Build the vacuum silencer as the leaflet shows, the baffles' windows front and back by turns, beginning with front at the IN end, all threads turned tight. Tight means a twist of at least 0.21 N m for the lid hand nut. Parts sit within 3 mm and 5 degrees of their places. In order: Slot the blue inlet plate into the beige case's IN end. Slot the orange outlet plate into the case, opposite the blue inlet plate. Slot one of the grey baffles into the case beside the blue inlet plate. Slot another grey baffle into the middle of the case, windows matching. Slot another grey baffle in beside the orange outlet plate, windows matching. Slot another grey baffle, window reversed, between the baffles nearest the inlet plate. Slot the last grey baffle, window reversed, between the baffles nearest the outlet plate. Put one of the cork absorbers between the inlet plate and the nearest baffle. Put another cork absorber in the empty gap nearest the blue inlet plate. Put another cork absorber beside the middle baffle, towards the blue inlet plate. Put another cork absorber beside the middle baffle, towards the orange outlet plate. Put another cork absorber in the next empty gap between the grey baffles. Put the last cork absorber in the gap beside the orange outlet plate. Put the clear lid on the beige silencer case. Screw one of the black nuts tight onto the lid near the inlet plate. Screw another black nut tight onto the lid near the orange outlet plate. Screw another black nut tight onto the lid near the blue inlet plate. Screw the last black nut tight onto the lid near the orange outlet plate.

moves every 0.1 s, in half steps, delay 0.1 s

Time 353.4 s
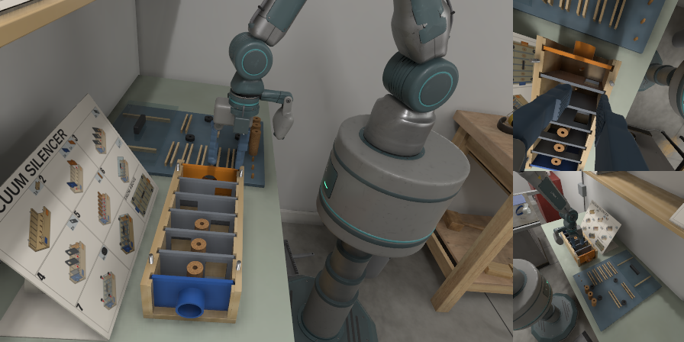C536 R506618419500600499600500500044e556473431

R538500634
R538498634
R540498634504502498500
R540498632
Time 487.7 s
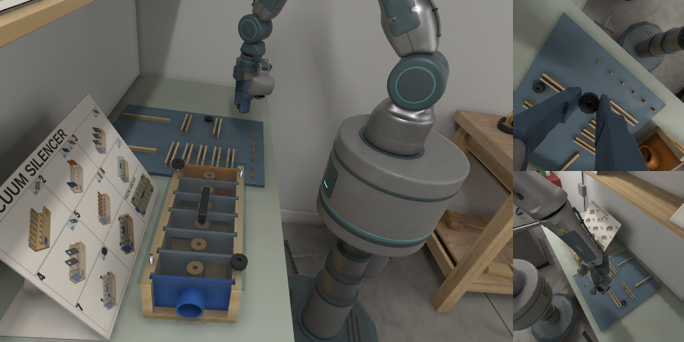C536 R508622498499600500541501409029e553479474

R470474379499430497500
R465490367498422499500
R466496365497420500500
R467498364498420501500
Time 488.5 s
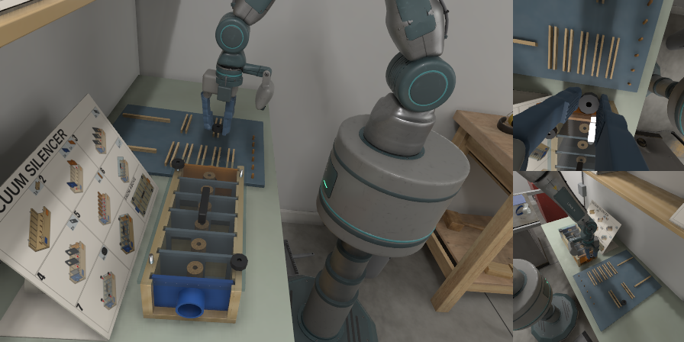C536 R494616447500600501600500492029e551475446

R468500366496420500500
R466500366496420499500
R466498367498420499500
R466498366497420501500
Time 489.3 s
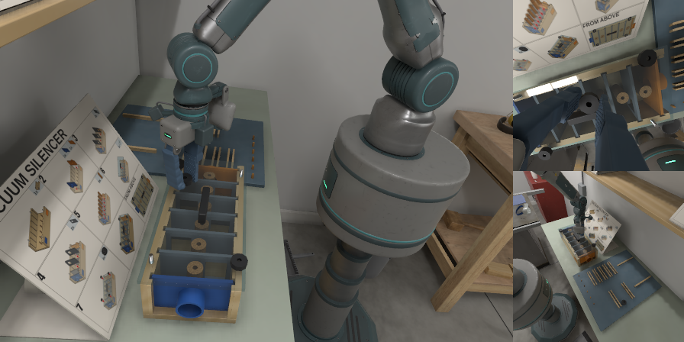C536 R480616392501600501549499587029e543484419

R467498370498422501500
R467498376496424501500
R470502383496428501500
R477516408498444500500
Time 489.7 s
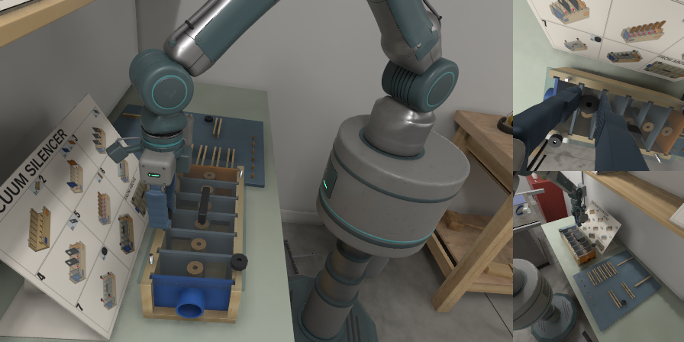C536 R473616366501600501496499600029e539494405

R485528438498462502500
R494530470498480502500
R498522491
R502514501
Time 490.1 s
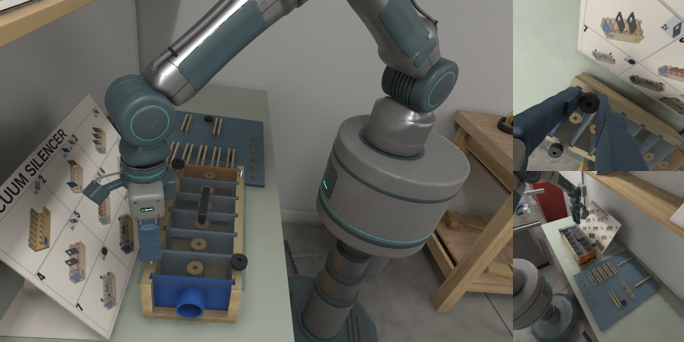C536 R470622354501600500471500596029e536503397

R501508502
R503504503
hold
hold
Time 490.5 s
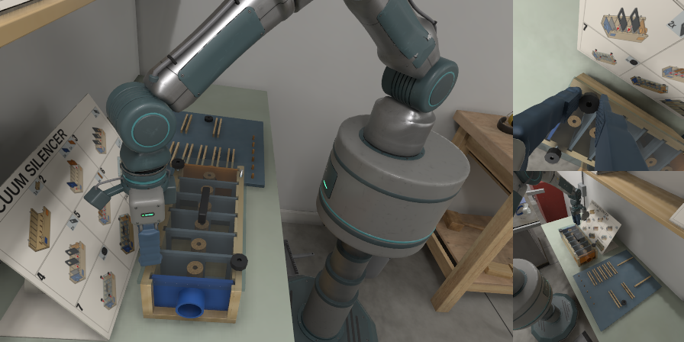C536 R470624354501600500472500596029e535505397

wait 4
R503496505
hold
hold
hold
R501502502
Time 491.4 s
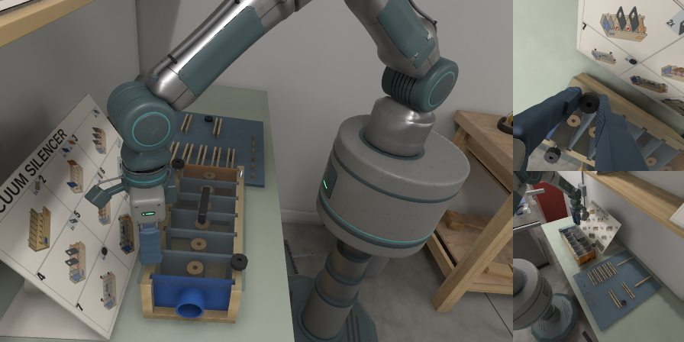C536 R470624355500600500472500596029e535504397

R501506504
hold
R501500502
R504502501
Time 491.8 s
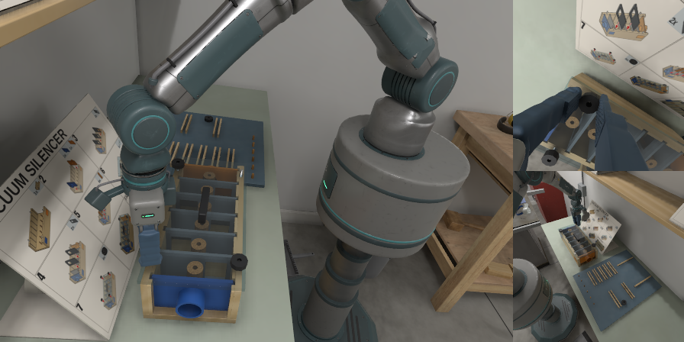C536 R469625355501600500472500596029e535505397

R504506501
R503508503
R501506502
R501502502
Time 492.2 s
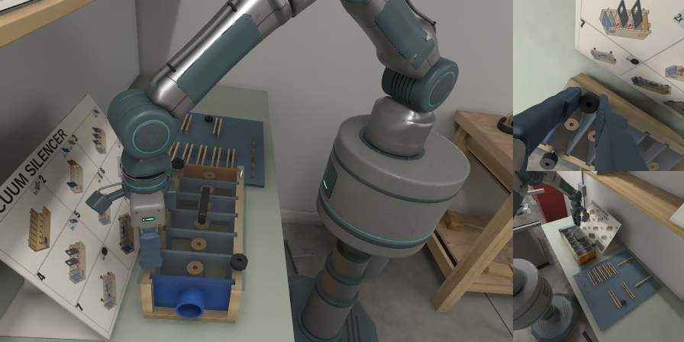C536 R469627355501600500472500596029e534506396

hold
hold
R506498502499526502500
R510498503499558502500
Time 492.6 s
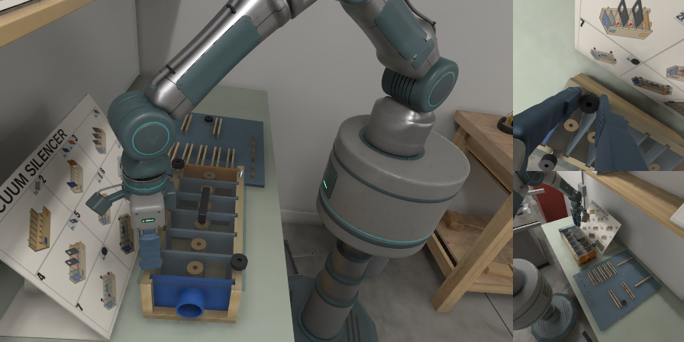C536 R469627355501600500473500596029e534506396

R514498503500588500500
R514498499500608500500
R516498497498618500500
R515498494498622501500
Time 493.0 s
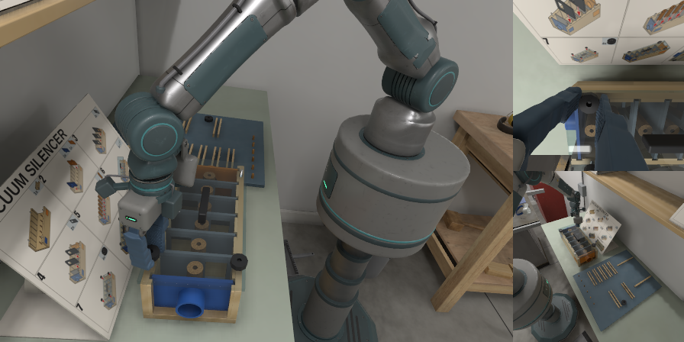C536 R472627355500600500538500592029e535505396

R511498492497622499500
R511498491497622500500
R508496489497622500500
R503496488497622501500
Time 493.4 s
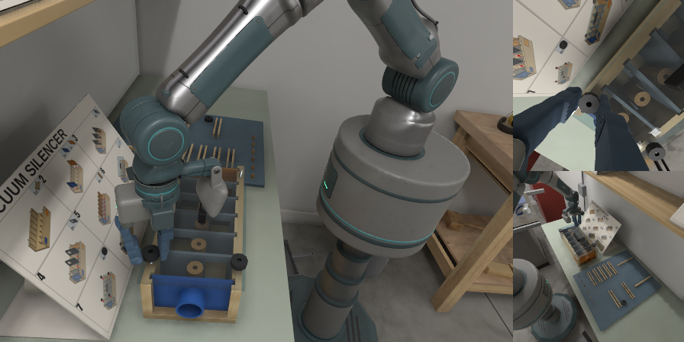C536 R474627353500600501596500530029e536504395

R500496488498622502500
R498496488498620502500
R496496491498620500500
R492496493498622501500
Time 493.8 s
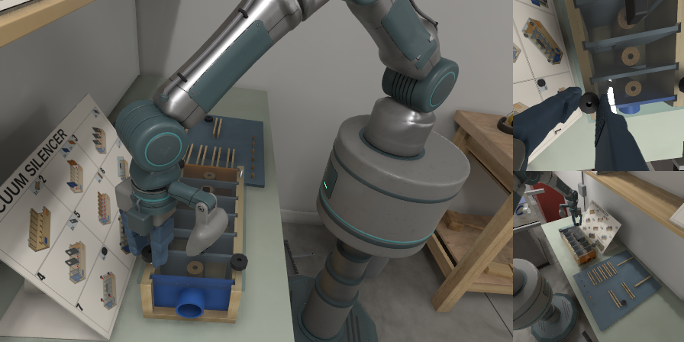C536 R474628350501600501584500446029e537506393

R491496495498622501500
R490496497497622503500
R488496501499622502500
R489496503500622502500
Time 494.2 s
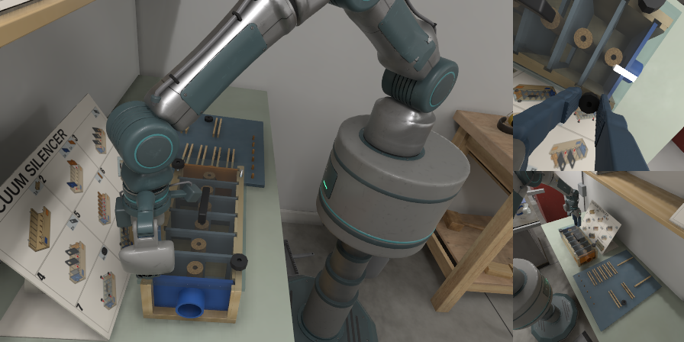C536 R471628348501600500512500401029e535508393

R488496508500622502500
R490496510500622502500
R492496512501622502500
R493496515500622503500
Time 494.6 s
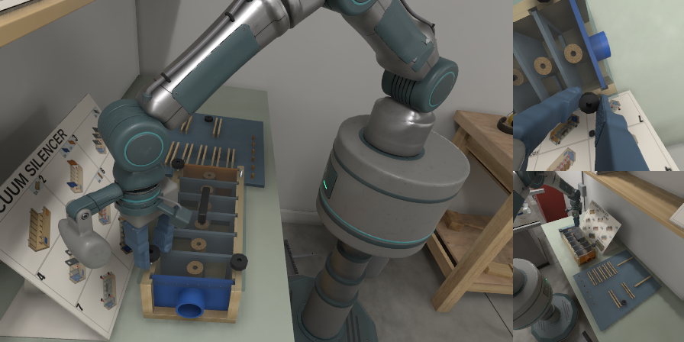C536 R468628349501600500432501427029e534509393

R497496516499622502500
R499496518500622500500
R503496518500622500500
R505496518500618500500
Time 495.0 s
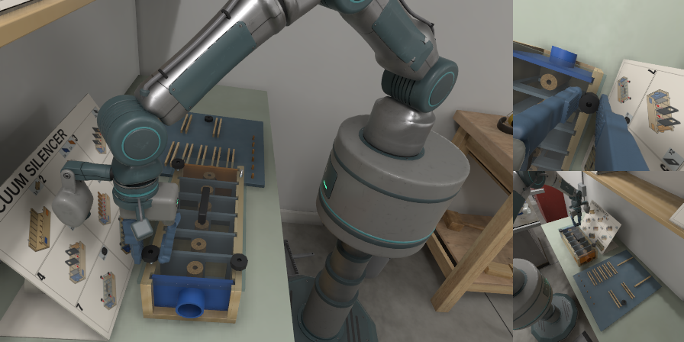C536 R467628351500600500400500506029e533509395

R508496515500598500500
R508496510500574500510
R507496508502542499509
R505496504502516499500
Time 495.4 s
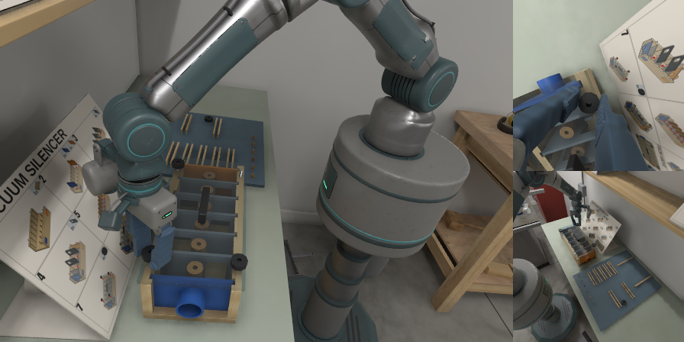C536 R468628354500600500424500565037e534508396

hold
R503496500500496500500
R500496503499484501500
R497496503498466501500
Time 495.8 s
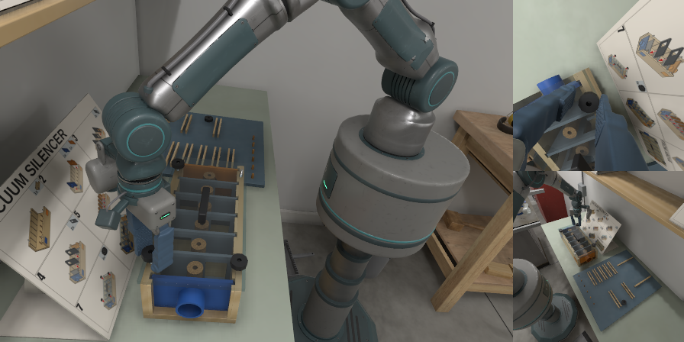C536 R468628354500600500425500566038e533508396

R495496497500430500500
R495498489502398499500
R496498484500380500500
R502498485500378500500
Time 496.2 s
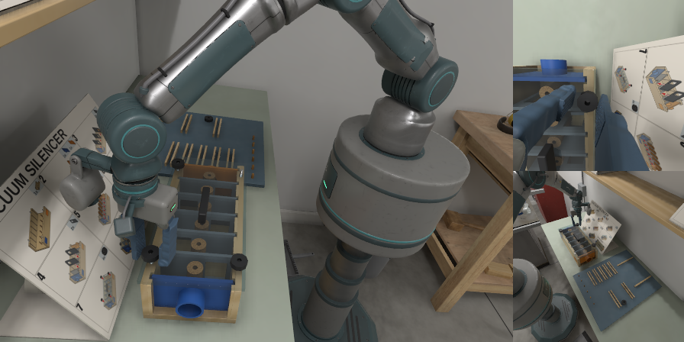C536 R466628352501600500401500516038e533509395

R507498486500378500500
R511498486500378500500
R514498487500376500500
R517498490500376500500
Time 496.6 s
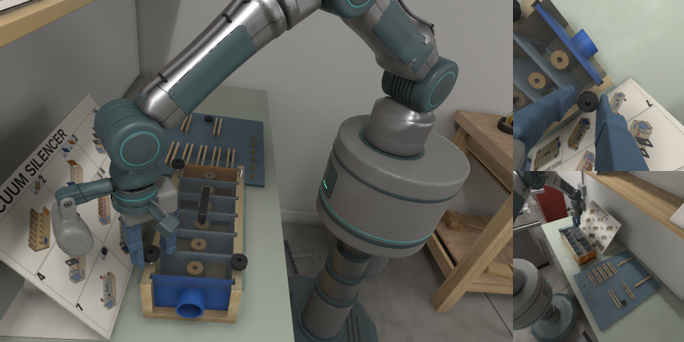C536 R467628349500600501425501434038e533510393

R519498494500378500500
R520498498500378500500
R521498502500378500500
R520498505500378500500
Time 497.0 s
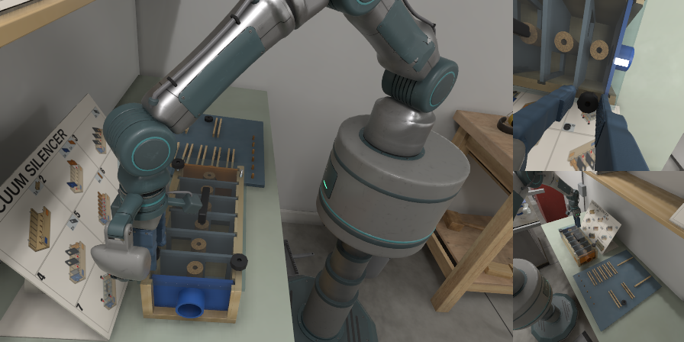C536 R471628347500600501504501400038e535509392

R519496509500378500500
R516496513501378498500
R513498516501376498500
R511498517500376500500
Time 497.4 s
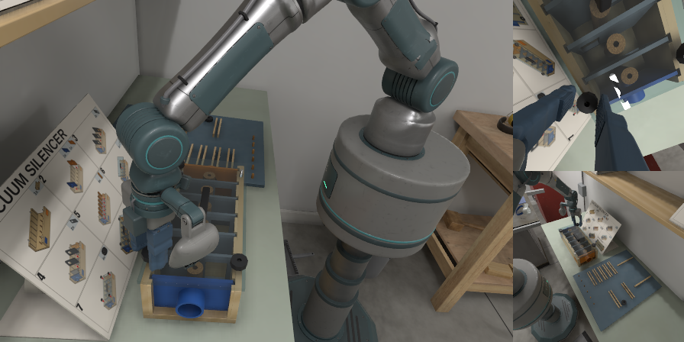C536 R474628349500600500580500439038e537506393

R507496519500378500500
R504496520502378499500
R500498520502378500500
R495498520500378500500
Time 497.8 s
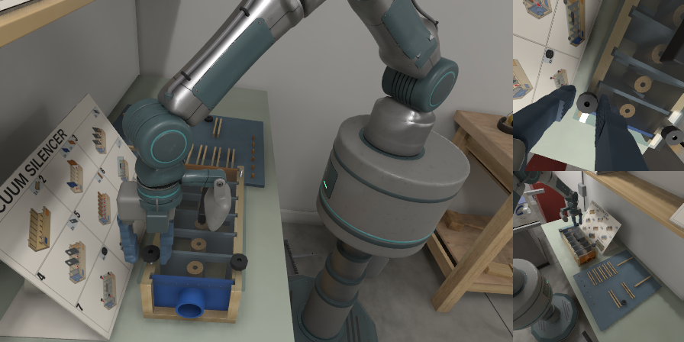C536 R475628353500600500597500524038e537504395

R491496518500378500500
R489496514502378501500
R487498510501376501500
R487498506500380500500
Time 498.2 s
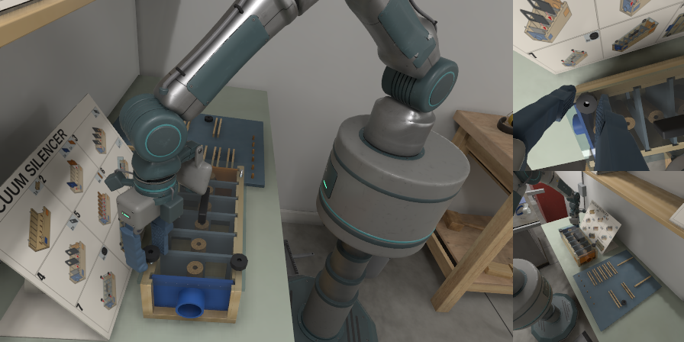C536 R473628355500600500544500590038e536504396

R489496499500402500500
R494496497500430500485
R498496496500462502500
R500496500500486502500
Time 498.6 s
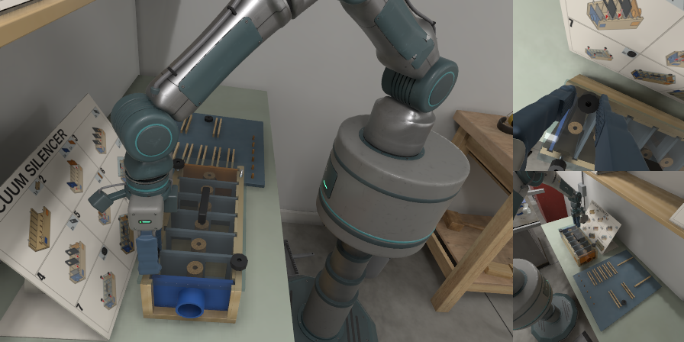C536 R470628355501600500482500598038e534506396

hold
R502496500
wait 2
R502496500500500500490
hold
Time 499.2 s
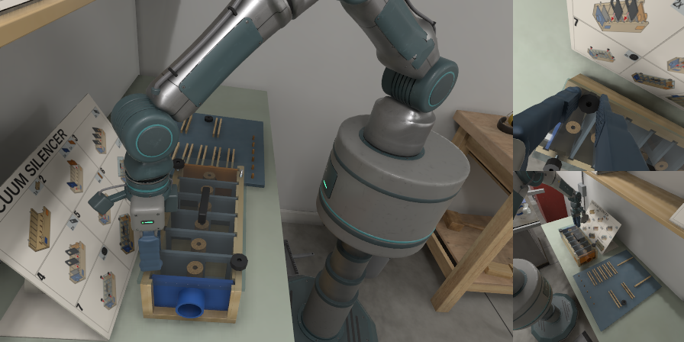C536 R470628355500600500479500598030e534506396

hold
hold
hold
hold
R506496501500526500500
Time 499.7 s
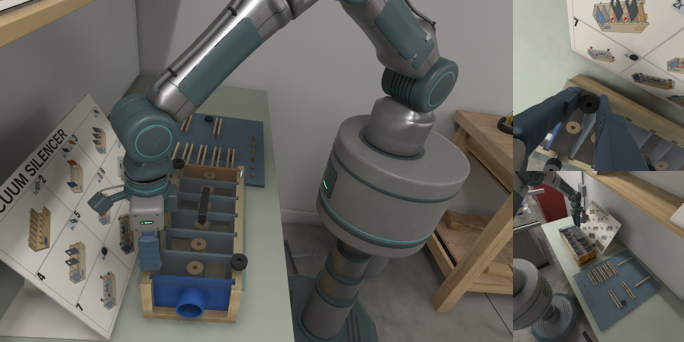C536 R470628355500600500479500598029e534506396

R510496502498556500500
R512496500498588500500
R514496498500608500500
R516496496500618500500
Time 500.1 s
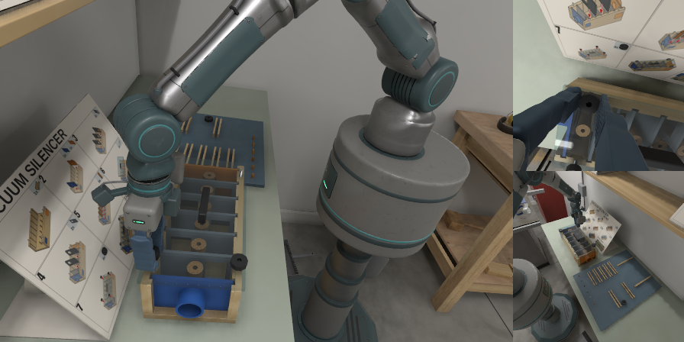C536 R471628355500600500515500599029e535505396

R512496493498618501500
R511496491498620501500
R509496489497620500500
R505496489498620499500
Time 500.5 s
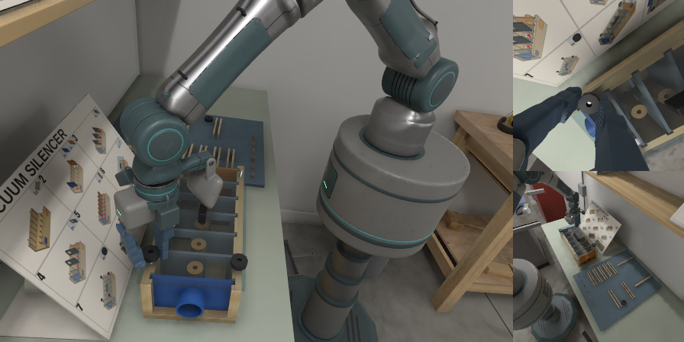C536 R474628353500600501584500554029e536505395

R502496488498620499500
R500496488498620502500
R497496490498620500500
R493496492498620501500
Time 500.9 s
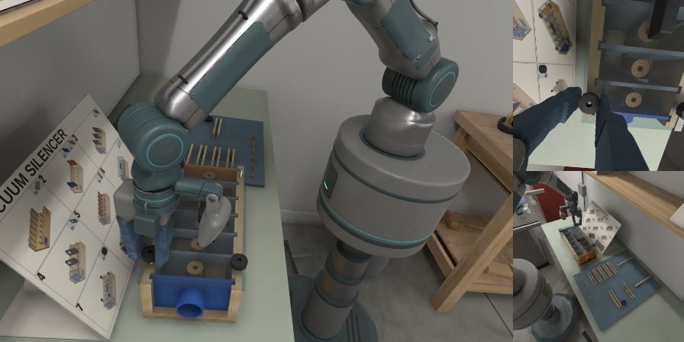C536 R474628350500600501596500471029e536506393

R492496493498620501500
R490496495498620501500
R488496499499620502500
R488496501499620502500
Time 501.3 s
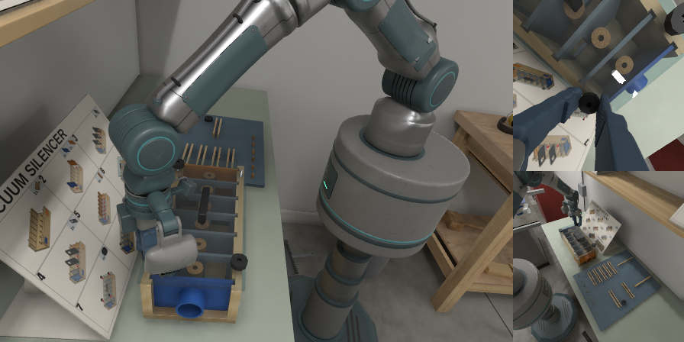C536 R472628348501600501540500408029e535508393

R489496506500620502500
R490496508500620502500
R491496512500620502500
R493496514501620502500
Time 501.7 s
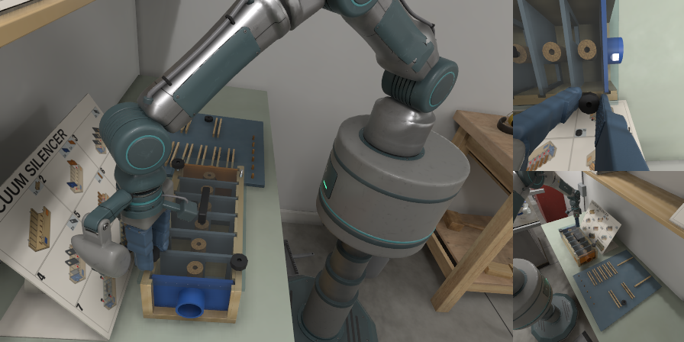C536 R469629348501600500456501410029e534510393

R495494516501620502500
R499494517502620501500
R501494519502620501500
R504494518502620501500
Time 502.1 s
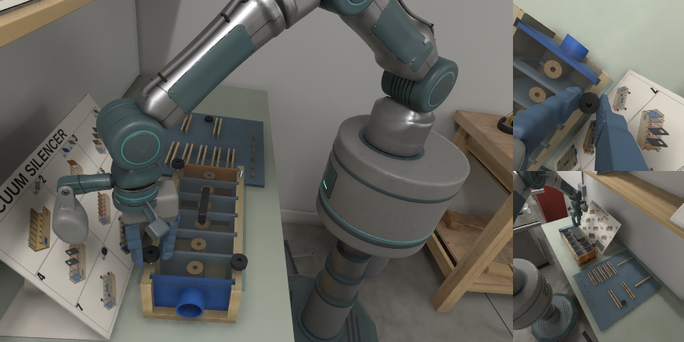C536 R467629350501600500403501475029e533510394

R507494516500616500500
R509494515500598500500
R508494510502574499510
R507494508502540499509
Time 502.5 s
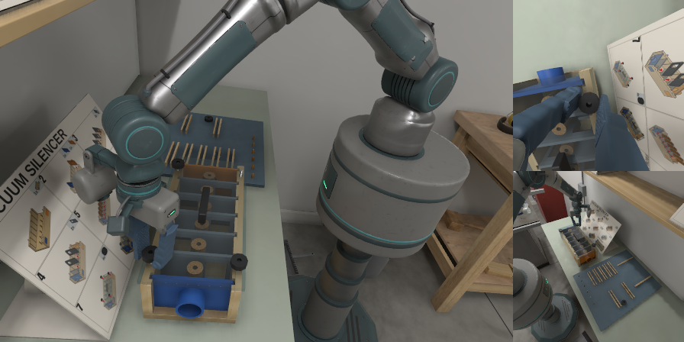C536 R468629353500600499415500552029e533508396

R505494504500514500500
hold
R503498500500498500500
R499498501500484500500
